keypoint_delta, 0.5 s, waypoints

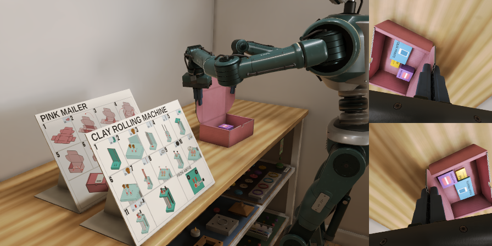R 226 391 1776, -14 98 -14, 65 -1 -76, 2. L 65 393 1561, 10 98 18, -92 2 39, 3. Base. Camera 570, 0 30 96, 100 -2 0

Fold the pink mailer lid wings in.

R514500461502499542476500522 L540499497463501487474501517 B500500500
